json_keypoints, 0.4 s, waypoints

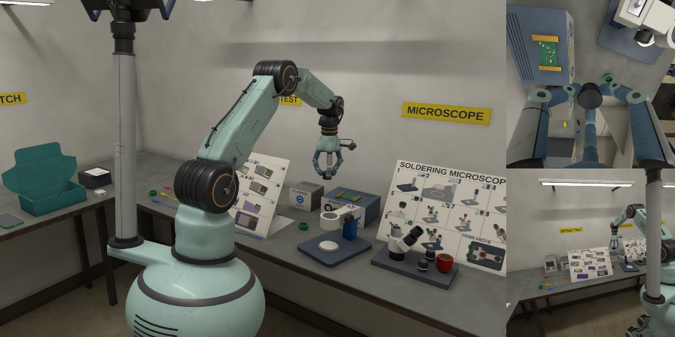R 582 -135 217, 1 -1 -100, -78 63 -1, 33, tips 0 -24 146, 19 12 146, -23 13 146. Base. Camera -775 -495 686, 85 42 -31, 44 -90 -1
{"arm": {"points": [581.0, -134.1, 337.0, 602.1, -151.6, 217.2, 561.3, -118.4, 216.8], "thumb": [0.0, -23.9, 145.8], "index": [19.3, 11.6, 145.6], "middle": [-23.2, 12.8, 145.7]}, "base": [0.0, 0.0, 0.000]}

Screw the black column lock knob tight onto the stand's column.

{"arm": {"points": [581.1, -134.2, 337.0, 596.4, -147.0, 217.2, 567.1, -123.2, 216.9], "thumb": [-1.0, -4.0, 136.8], "index": [-3.7, -1.5, 132.6], "middle": [2.8, -3.2, 130.8]}, "base": [-39.4, -64.4, 0.041]}
